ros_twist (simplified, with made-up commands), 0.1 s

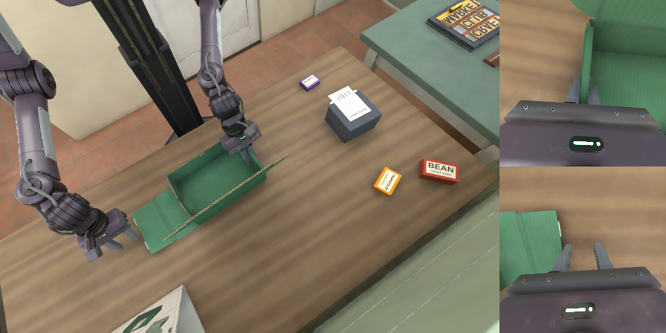R 478 -340 30, 21 0 -98, 4 -100 0, 40. L 468 93 22, 48 2 -88, 5 -100 0, 9. Base. Camera 786 -39 732, -39 15 -91, 54 84 -9

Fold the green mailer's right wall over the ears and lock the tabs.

right_twist: {linear: {x: 0.000, y: 0.000, z: 0.000}, angular: {x: 0.00, y: 0.00, z: 0.00}}
right_gripper: {position: 0.040}
left_twist: {linear: {x: 0.000, y: 0.000, z: 0.000}, angular: {x: 0.00, y: 0.00, z: 0.00}}
left_gripper: {position: 0.000}
cmd_vel: {linear: {x: 0.000, y: 0.000}, angular: {z: 0.00}}
